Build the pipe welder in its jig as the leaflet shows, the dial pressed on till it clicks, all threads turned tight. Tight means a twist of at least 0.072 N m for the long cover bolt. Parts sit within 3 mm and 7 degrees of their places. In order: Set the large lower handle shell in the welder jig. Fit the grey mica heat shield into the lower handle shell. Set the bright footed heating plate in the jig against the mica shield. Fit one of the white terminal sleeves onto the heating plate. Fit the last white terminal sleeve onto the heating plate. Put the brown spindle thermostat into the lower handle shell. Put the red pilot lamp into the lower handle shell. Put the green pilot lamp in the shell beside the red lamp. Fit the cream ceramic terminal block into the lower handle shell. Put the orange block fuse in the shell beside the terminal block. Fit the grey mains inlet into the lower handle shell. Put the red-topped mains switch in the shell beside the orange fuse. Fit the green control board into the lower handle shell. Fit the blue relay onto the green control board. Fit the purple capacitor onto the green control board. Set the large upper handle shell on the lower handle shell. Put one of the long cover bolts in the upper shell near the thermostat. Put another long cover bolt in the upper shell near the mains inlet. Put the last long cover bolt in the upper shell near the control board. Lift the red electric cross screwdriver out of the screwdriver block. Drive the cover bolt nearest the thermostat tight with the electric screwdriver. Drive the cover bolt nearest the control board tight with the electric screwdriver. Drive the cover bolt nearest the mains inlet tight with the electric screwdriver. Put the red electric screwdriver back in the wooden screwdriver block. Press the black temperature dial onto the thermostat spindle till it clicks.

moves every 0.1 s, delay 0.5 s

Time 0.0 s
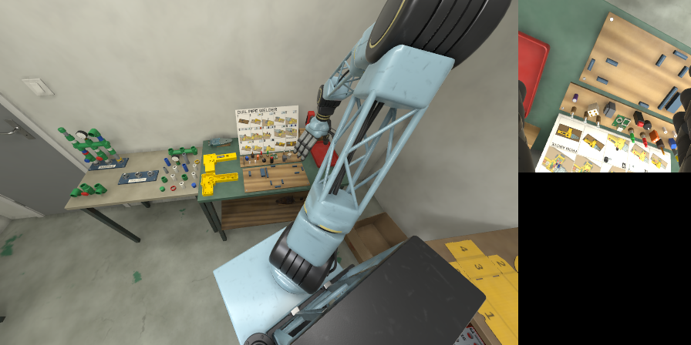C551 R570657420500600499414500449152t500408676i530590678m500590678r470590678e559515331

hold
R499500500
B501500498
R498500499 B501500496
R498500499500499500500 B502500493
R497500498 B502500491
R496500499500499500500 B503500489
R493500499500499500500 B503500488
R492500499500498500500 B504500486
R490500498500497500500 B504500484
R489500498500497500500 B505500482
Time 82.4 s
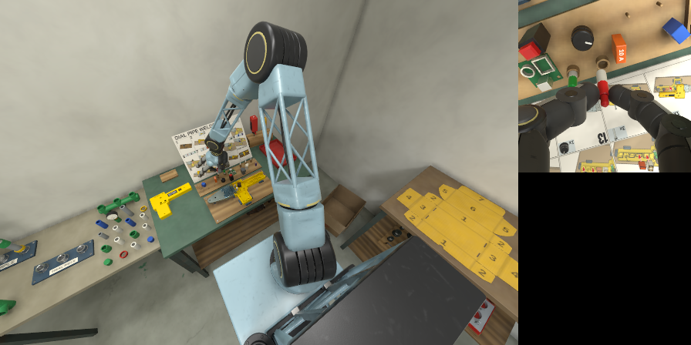C551 R439696417482597517404486474007t500483676i530600675m500514678r470607670e509537368

R540494471500475499500i500497501r500497501e546494489
R536497474500478499500r500496501
R527507481500483499500
R516518488499490500500
R506525495499495500500
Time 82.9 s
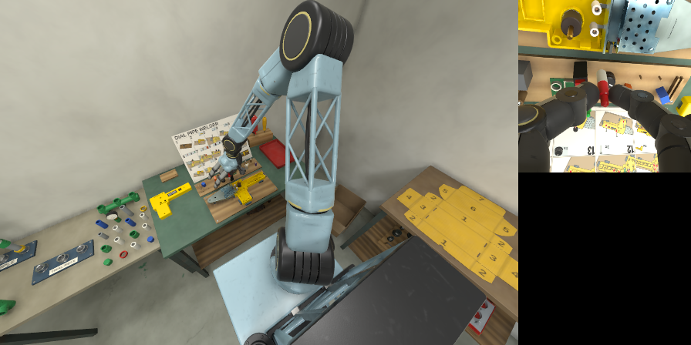C551 R459691402477597509425488435007t500483676i530597675m500513678r470599675e529529360

R501526498
R500519500
R500509500
hold
hold
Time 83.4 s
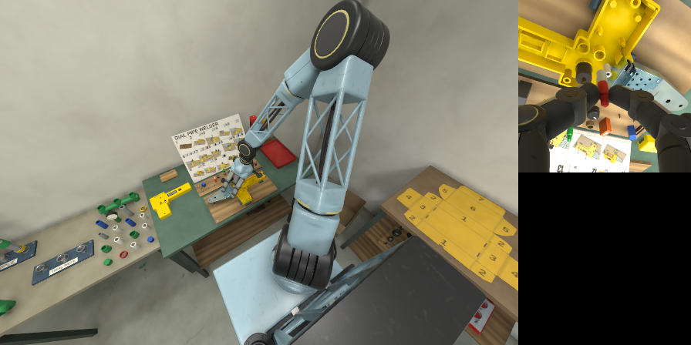C551 R473694391475597503448489415007t500483676i530594676m500513678r470594676e545529358

hold
R499503500500501498500
R499505500500501497500
R498506500
R500505500
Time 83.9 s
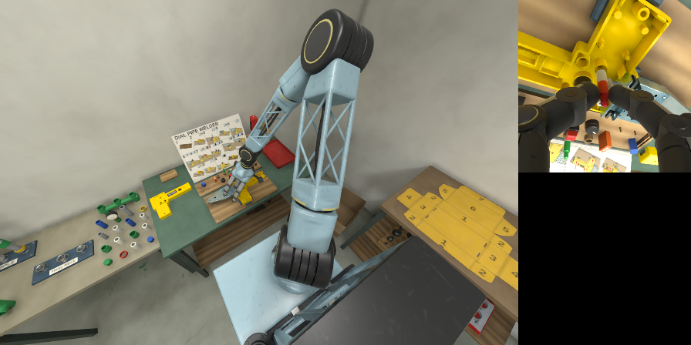C551 R473700391475597502449489415007t500483676i530594676m500513678r470594676e541533364

R501505500
R500507500
R499508500
R500508500
R500505500
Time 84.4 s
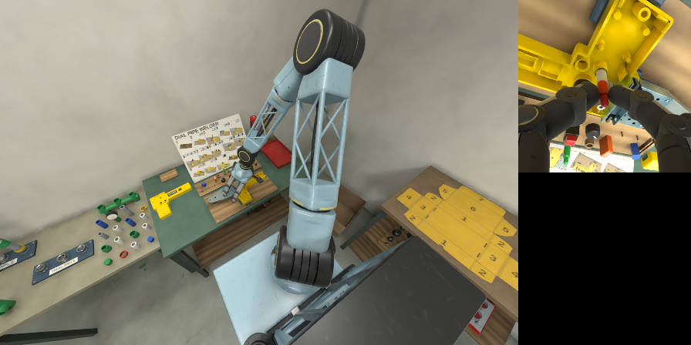C551 R473702391478598502448490415007t500483676i530594676m500513678r470594676e537532364

hold
hold
Rt500504499m500494498
Rt500501499m500498499
Rt500499500m500501500
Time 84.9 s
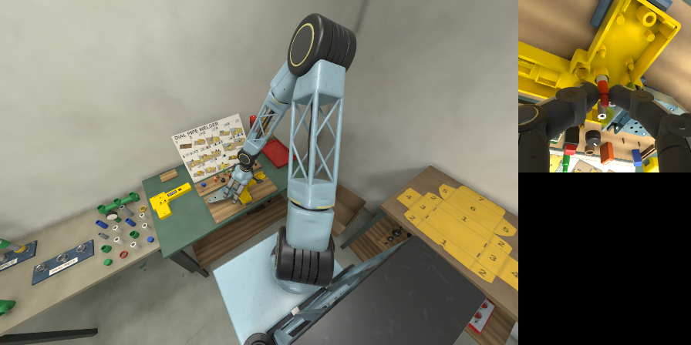C551 R473706391478597502448490415007t500483676i530594676m500513678r470594676e534534367

hold
Rt500499500m500501500
Rt500499500m500501500
Rt500497500i500502499m500502500r500502499
hold
Ri500509496m500502500r500508496
Rt500500501i500518490r500515492
Rt500501500i500520488r500521488
Ri500518488m500501500r500516490
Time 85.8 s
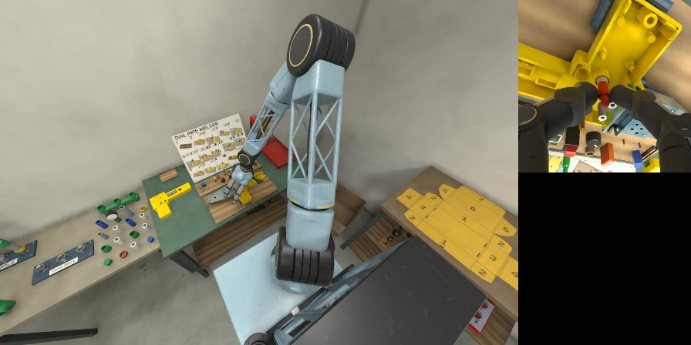C551 R473706391478598502448490415011t500481676i530594676m500516678r470594676e534534367

Rt500500499i500512491r500512491
Rt500499500i500508494r500509493
Rt500499500i500505496
R500498500
R500490500r500501499
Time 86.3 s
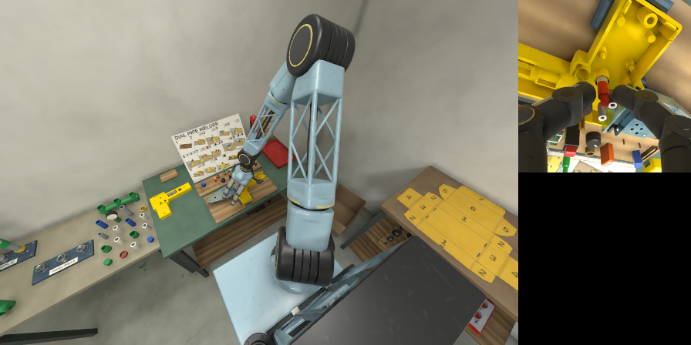C551 R473706391478598502448490415015t500479676i530610668m500518678r470609668e534534367

R500479500
R500469501
R498467503499499499500t500498500m500502500
R491475511499496498500t500495500m500505500r500502498
R483487520498493497500m500505500
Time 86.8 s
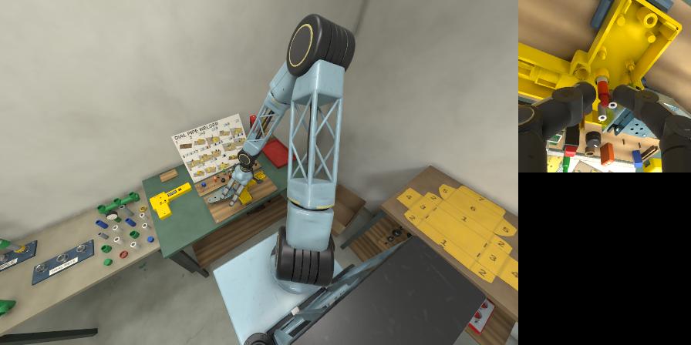C551 R473706391478598502448490415016t500479676i530624657m500518678r470624657e534534367

R474498531498490496500
R468503538498488494500t500498500r500503497
R465505542498486493500
R464505542499486493500
R466505541499486493500
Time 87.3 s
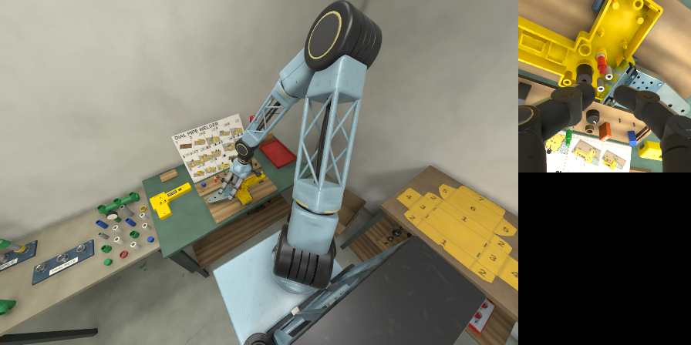C551 R472692393479598502449491414019t500477676i530625657m500520678r470623659e542529360

R468505538500487494500
R474507530501490495500
R482509521501493496500
R490512512501496498500
R496515506
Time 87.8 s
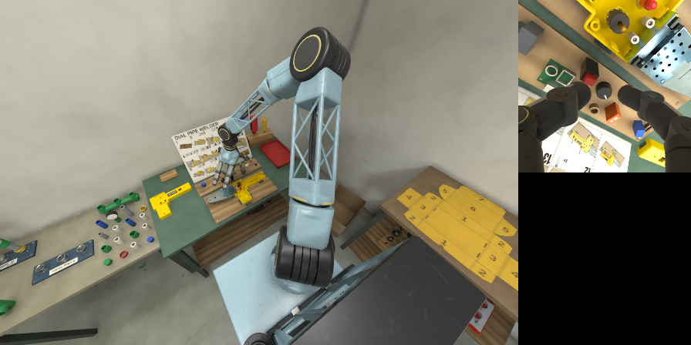C551 R457693412490599494468491406026t500474676i530625657m500524678r470622659e536544376

R500511502
hold
hold
hold
R500507499t500501500m500498500r500502498
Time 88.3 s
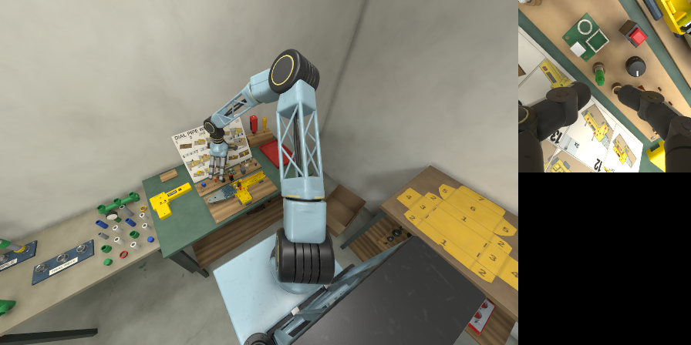C551 R445697426499600492484492402027t500474676i530625657m500524678r470622659e525557386

R500515499m500497499
R500519500t500504499i500498502m500493498r500500499
R500516501t500502500i500500499m500499500r500503497
R500510500i500499500m500497499r500503497
Ri500502498m500502501r500505495
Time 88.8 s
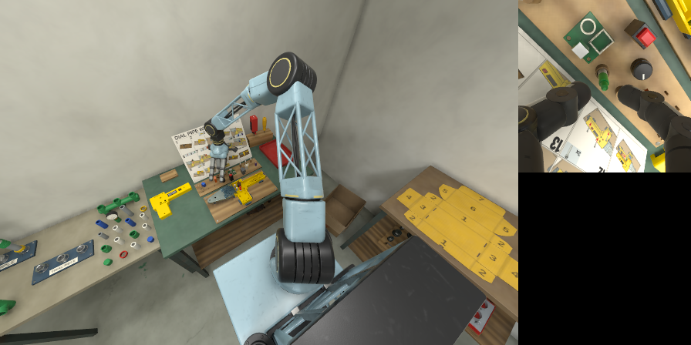C551 R445700426499600493484493402027t500474676i530625657m500524678r470622659e524558387

Ri500503497r500503497
Rt500501500i500505496m500500501r500505495
Rt500504500m500496500
Rm500495500
Rt500504500m500495500r500506495
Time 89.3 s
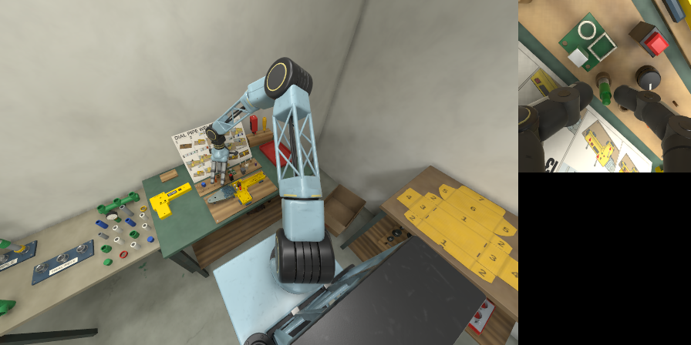C551 R445708426499600493484493402020t500476675i530621660m500519677r470620661e522562389

Rt500504500m500495500
Rt500504500m500495500
Rt500504500m500495500
Rt500501499i500501499m500496498
Rt500504498i500498501m500492496r500497503
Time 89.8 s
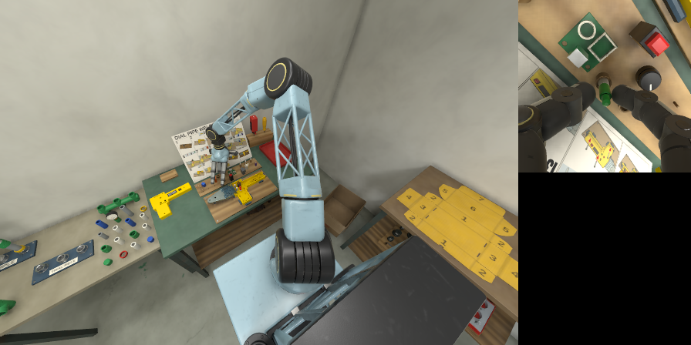C551 R445708426499600493484493402014t500479676i530623659m500517678r470619662e522562389

Ri500493506m500491496r500492507
Rt500506498i500491507r500491508
Ri500493505r500491507
Ri500494504r500491506
Ri500493504r500493505
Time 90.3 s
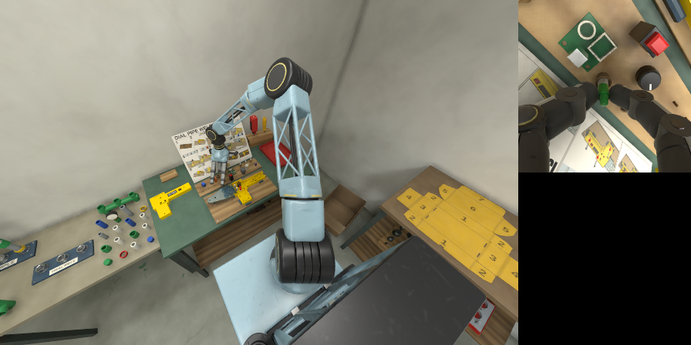C551 R445708426499600493484493402009t500481676i530622659m500513678r470625657e522562389

Ri500493505r500492505
R500498500i500492505r500492505
R500490500
R500479499i500500499r500495503
R501469499i500500499
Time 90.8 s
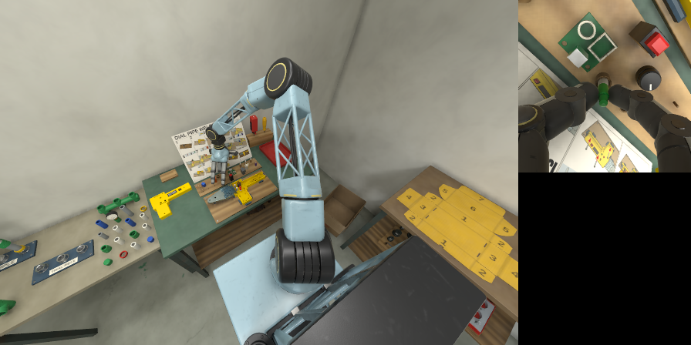C551 R445708426499600493484493402008t500482675i530610668m500513678r470611668e522562389

R503465498500499500500i500498501
R509469493i500494503
R515477485500498500500
R525485476500498500500e521478483
R531489469500497500500i500497501r500499500e524476480
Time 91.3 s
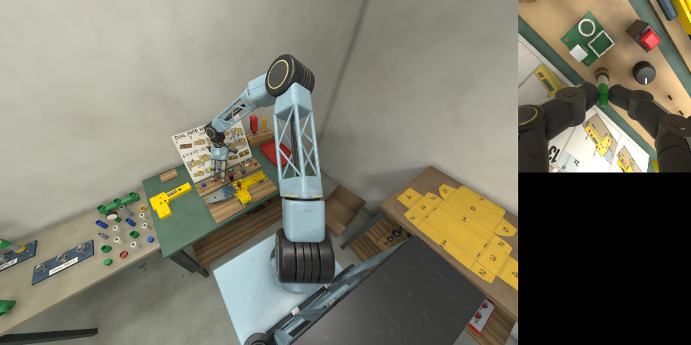C551 R445702426499600493484493402008t500482675i530603673m500513678r470602673e523560388

R537490466500497500500e525474477
R538490465500497500500e525474474
R538490464500497500500i500499500r500497501
R537491465500496500500
R532493469r500496501
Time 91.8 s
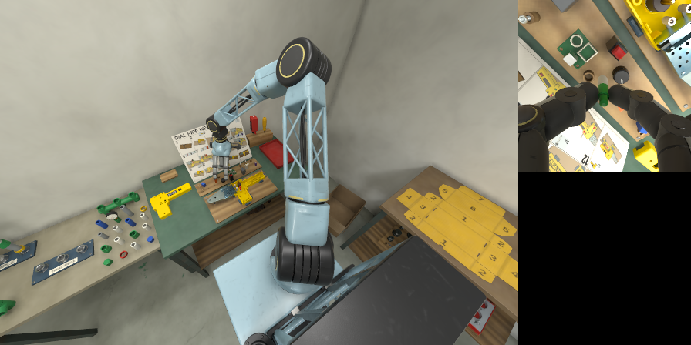C551 R453689418499600494487494401008t500482675i530597675m500513678r470601674e530548380

R526499476499498499500
R517510484499498499500
R509520492
R503527497
R501530500
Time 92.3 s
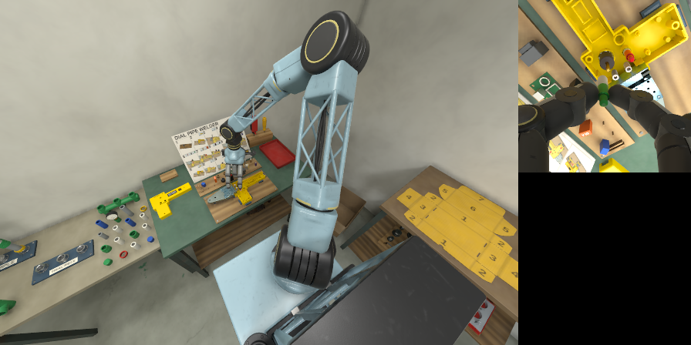C551 R471685400499600495493495400007t500482675i530594676m500513678r470597675e542534365

R500528500
R500523500
R500513500
hold
hold
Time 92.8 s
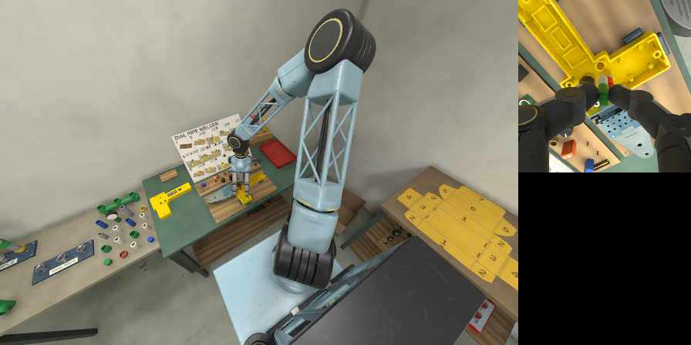C551 R478693394500600494495494400007t500482675i530594676m500513678r470595676e544533364

hold
R500501500501500500500
R499502500502500500500
R499504500502500500500
R499506500
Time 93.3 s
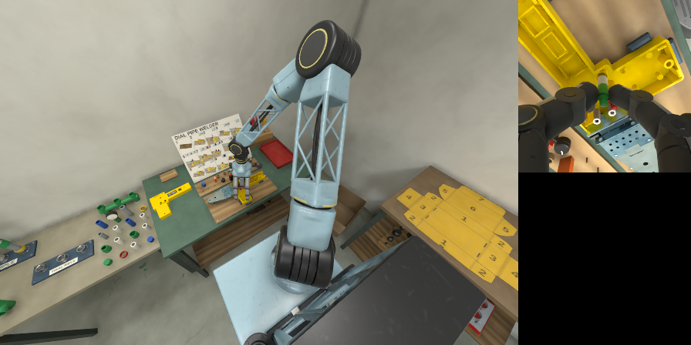C551 R478701395500600494495494400007t500482675i530594676m500513678r470595676e540538370

R501507500
R500508500
R500509500
R500510500
R500507500
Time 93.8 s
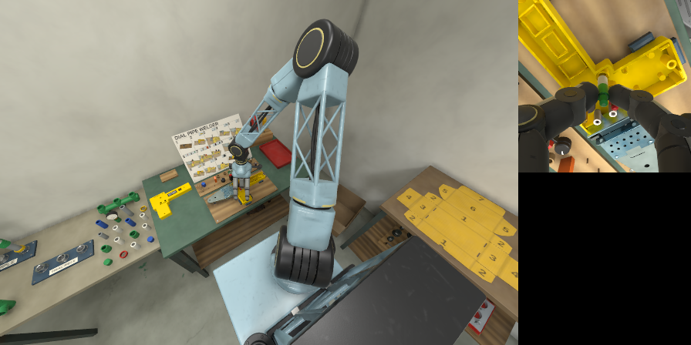C551 R478702395500600497495497400007t500482675i530594676m500513678r470595676e539538370

hold
hold
hold
Rt500503499m500496498
Rt500499500m500499500
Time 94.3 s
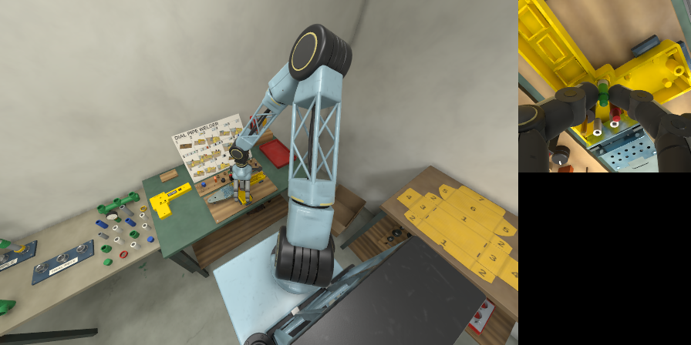C551 R478706395500600496495496400007t500482675i530594676m500513678r470595676e537540372

Rm500501500
Rt500499500
Rt500499500m500501500
Rt500498500i500502499m500502500r500502499
Rt500498500m500503500
Rm500502500
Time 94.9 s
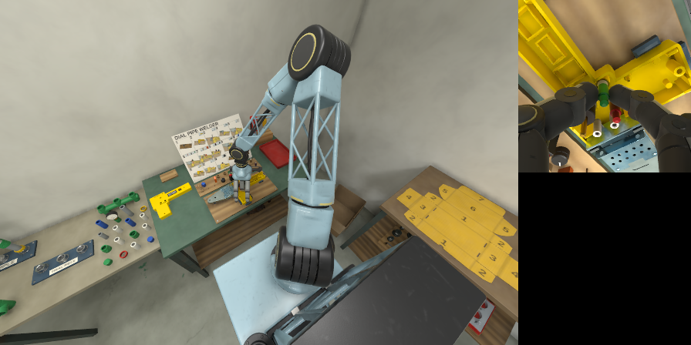C551 R478707395500600497495497400009t500481675i530594676m500514678r470595676e536540373

Ri500513493m500502500r500513493
Rt500501500i500520488r500516491
Rt500501500i500517490r500521487
Ri500513491m500501500r500516489
Ri500509494r500512491
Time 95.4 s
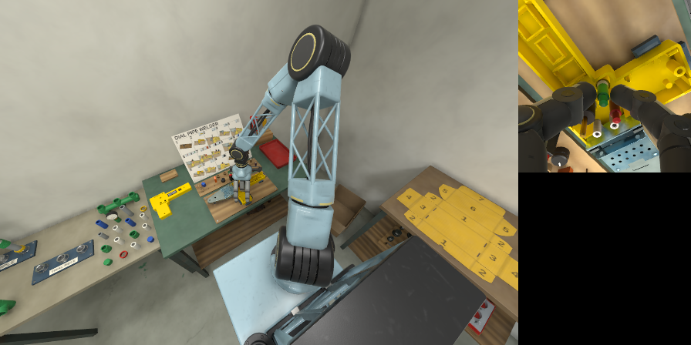C551 R478707395500600497495497400014t500479676i530596675m500516678r470596675e536540373

R500494500i500508494
R500484500i500506495r500504497
R501474500500501500500t500499500
R501469502500503500500
R501473508499509500500t500496500m500504500
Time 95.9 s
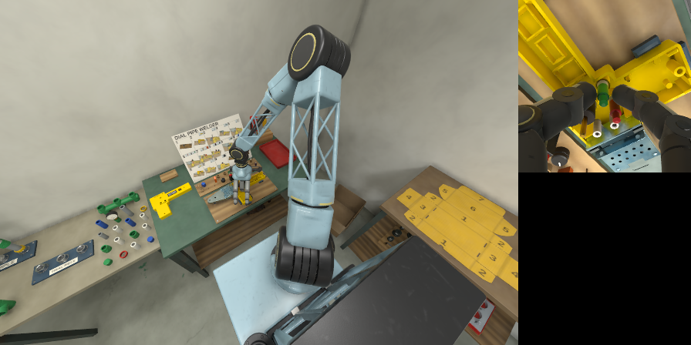C551 R478707395500600497495497400015t500480676i530617663m500518678r470619661e536540373

R500484515497517500500t500493500m500507500e512499497
R501495523496525501500t500492500m500508500
R502501530495532502500
R503502534495537503500
R502503535495539503500
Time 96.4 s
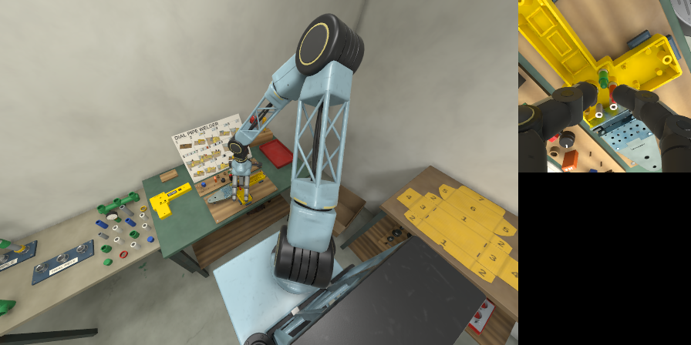C551 R478696395500600497492497400016t500479676i530624657m500518678r470625657e539535367

R503504535496539504500
R503504534497538505500
R504504533497538505500
R504504533498538505500
R502503532499538505500
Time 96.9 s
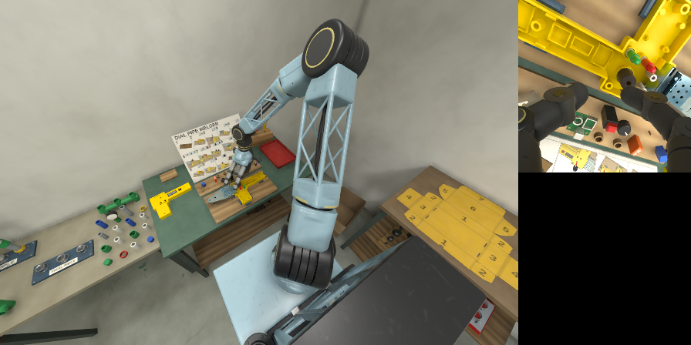C551 R478694409493599491443489419032t500471676i530624657m500527678r470625657e544537369

R502503531500537506500
R502504527500531505500
R502506520501523504500
R500510512501515502500
R500514505501508501500
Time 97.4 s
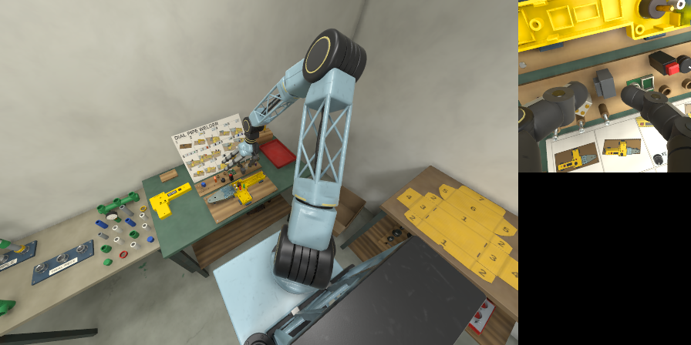C551 R480696426480598494405479475033t500471676i530624657m500527678r470625657e546542373

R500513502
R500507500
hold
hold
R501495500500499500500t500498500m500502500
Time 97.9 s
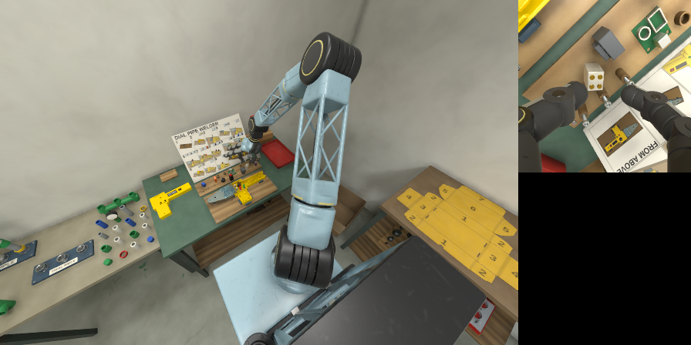C551 R480699438473596504406473518033t500471676i530624657m500527678r470625657e544544375

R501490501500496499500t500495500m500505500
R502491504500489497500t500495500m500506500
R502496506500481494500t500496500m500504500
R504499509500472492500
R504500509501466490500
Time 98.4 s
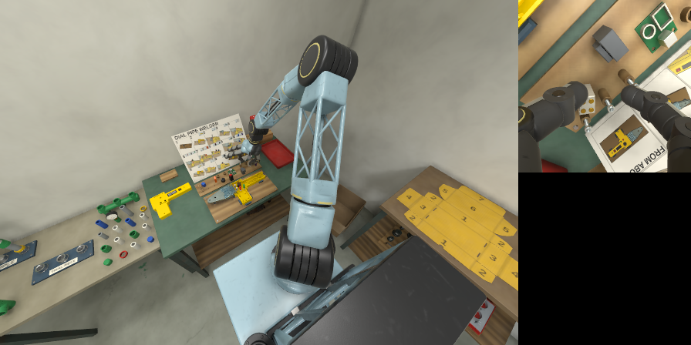C551 R480702438473596505406472519033t500471676i530624657m500527678r470625657e543546376

R505500510502463489500
R505500510503464490500
R504501507503471492500
R503504505503479494500
R501509502503488497500
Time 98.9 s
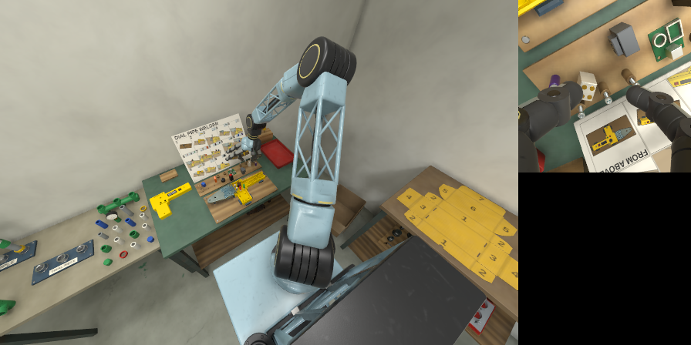C551 R482699440481598498403481487044t500466676i530624657m500532678r470625657e543547377

R501513501502495499500
R501510500
hold
hold
hold
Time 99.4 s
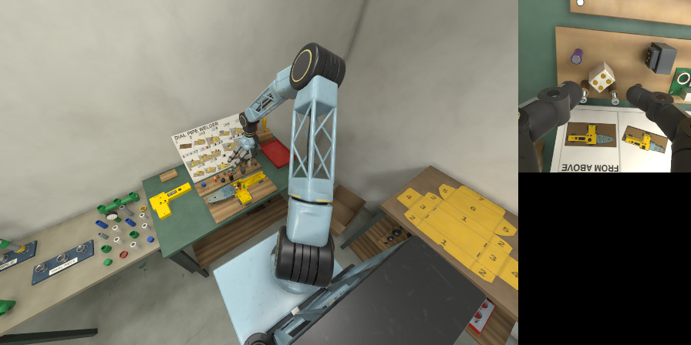C551 R484700444497600497421495439044t500465676i530624657m500533678r470625657e539551381

R500506500500500499500t500502500m500498500
R500511501m500497499
R499514501t500505499i500497503m500492498r500498502
R500512501t500501500i500501500m500499500r500500499
R500507500t500503499i500499501m500495499r500499501
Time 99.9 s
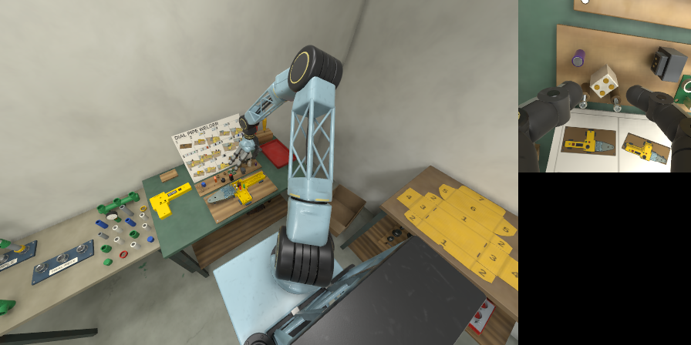C551 R484703444497600498422496438044t500465676i530624657m500533678r470625657e538552383

Rt500500501i500501499m500502501r500502498
Ri500501499
Rt500500501m500500501r500502498
Rt500504500m500496500r500502498
Rt500506500i500502498m500495500
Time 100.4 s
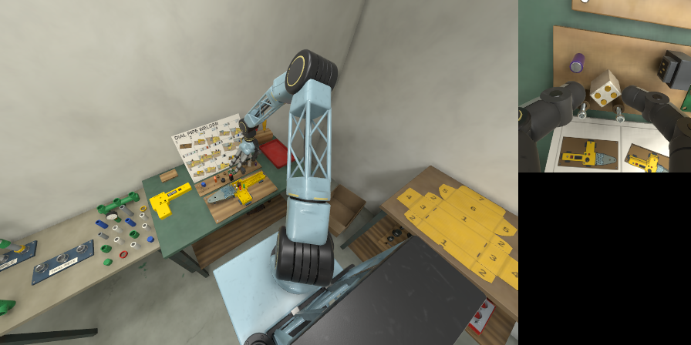C551 R484709445498600498422497438036t500468675i530625657m500528677r470623659e537555385

Rt500506500m500495500
Rt500502500m500499500
Rt500503499i500501499m500494498r500502498
Rt500506497i500498501m500489496r500498501
Rt500509497i500494505m500485495r500494505
Rt500509497i500492506r500492506
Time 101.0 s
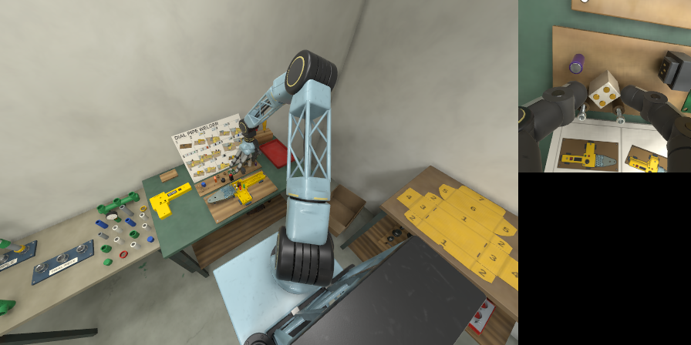C551 R484709445498600498422497438031t500471676i530623659m500526678r470622660e537556385

Rt500509497i500494505m500485495r500494504
Ri500496503r500496503
Ri500498501r500499501
Ri500498501
R500498499
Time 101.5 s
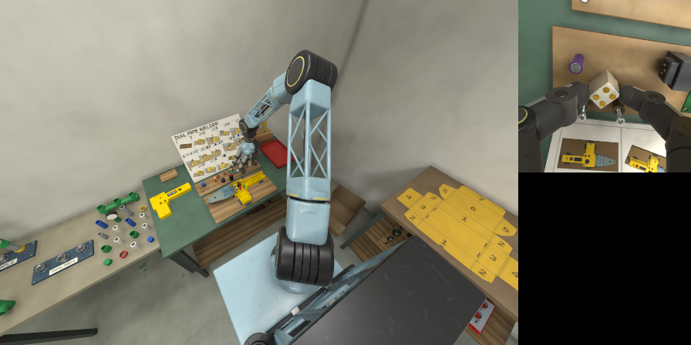C551 R484709445498600498422497438028t500473676i530616665m500524678r470615665e537556385

R500489499i500496502
R500479499i500495503
R501471498500499500500i500494503r500499500
R502469494499497500500i500495503
R507476484499493500500e514483485
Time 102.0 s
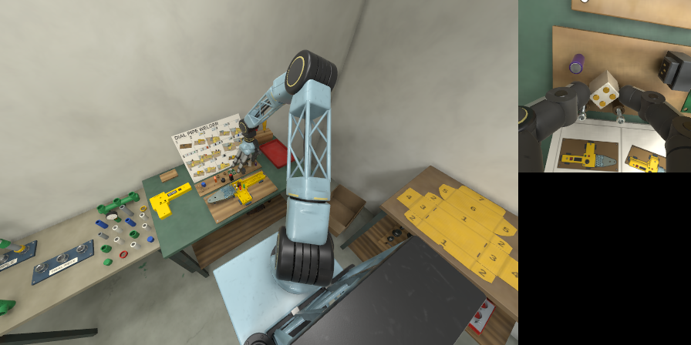C551 R484709445498600498422497438027t500473676i530608670m500524677r470608670e537556385

R510485474500489500500i500496502r500495503
R516494463500485500500i500498501r500493504
R517497454499481500500
R520499450499479499500i500499500
R520499449499479499500r500497501
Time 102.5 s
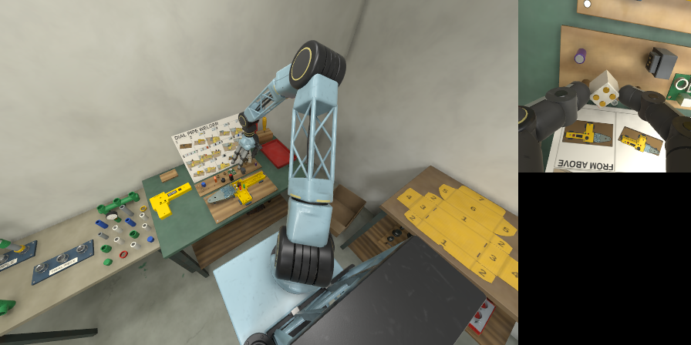C551 R485697443498600497424497435027t500473676i530602674m500524677r470607671e539549380

R520499449499479499500
R520499450499479500500i500497501r500497501
R519499453499481500500r500497501
R517501458499483499500
R512508469499487499500
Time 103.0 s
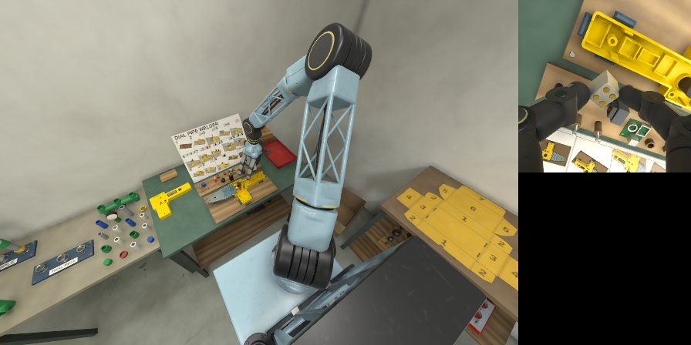C551 R493695421499600497447497415027t500473676i530598675m500524677r470600674e546539370

R507515480499492500500e503504505
R504520491499496500500e501510513
R502520496
R500513499
R499505500
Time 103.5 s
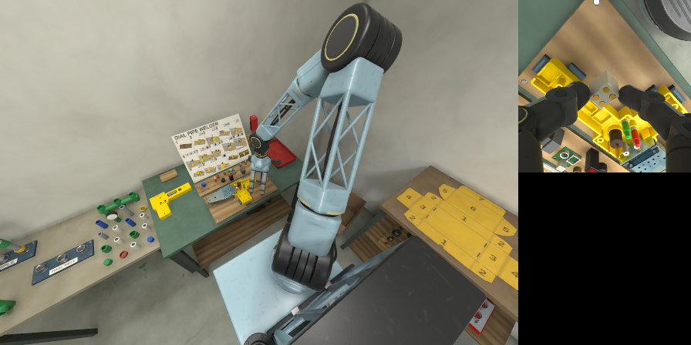C551 R503695398501600497479497402027t500473676i530595676m500524677r470596676e551530358

hold
hold
R500505500
R499511500501500499500
R499511500
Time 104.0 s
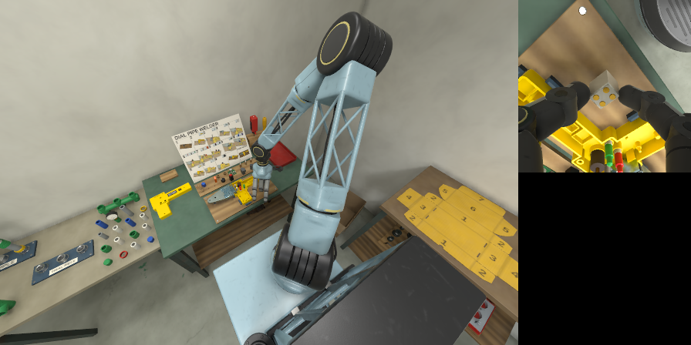C551 R504703394501600496484496401027t500473676i530595676m500524677r470595676e551533363

R499508500
R501506500
R501507500
R499505500
hold
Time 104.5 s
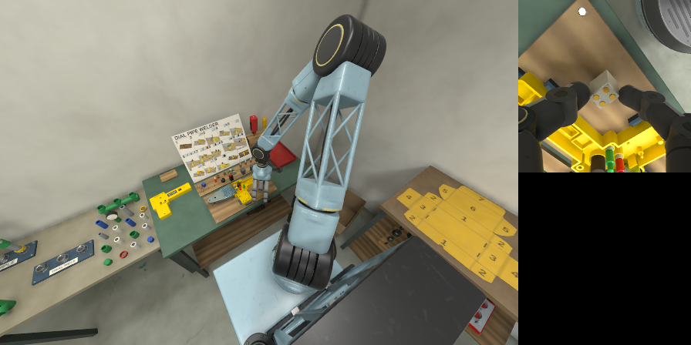C551 R504706394502600497484497401027t500473676i530595676m500524677r470595676e549535364

hold
hold
Rt500505499m500493498
R500501500t500499500m500499500
Rm500501500
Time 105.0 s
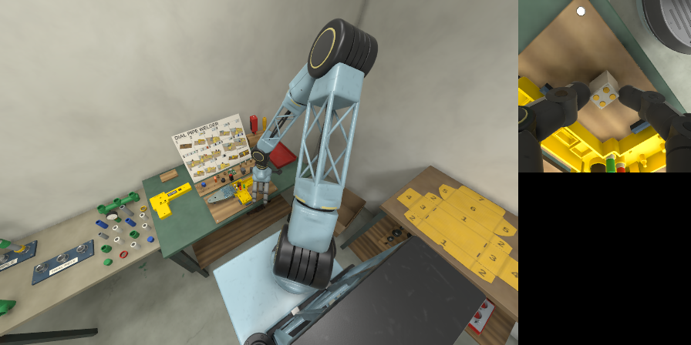C551 R504709394502600497484497401027t500473675i530595676m500524677r470595676e547537367

Rt500499500
Rt500499500m500501500
Rt500499500m500501500
Rt500498500m500502500
hold
Ri500502499r500502499
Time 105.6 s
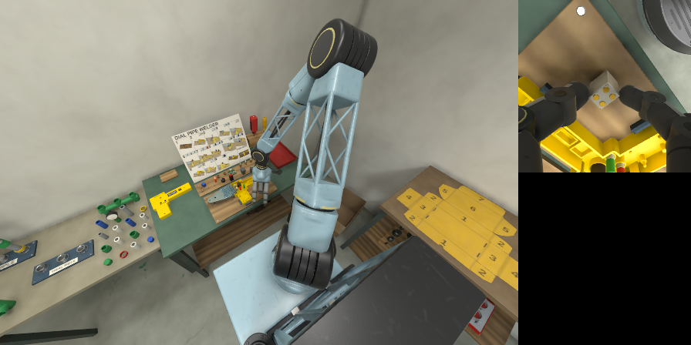C551 R504709394502600497484497401030t500472676i530595676m500525678r470595676e547537367

Ri500515492m500501500r500515492
Ri500520489m500501500r500520489
Ri500520488r500519488
Ri500515489r500514489
R500494500i500509492r500510492
R500484500r500507494
R500477500499503500500i500505496r500504497
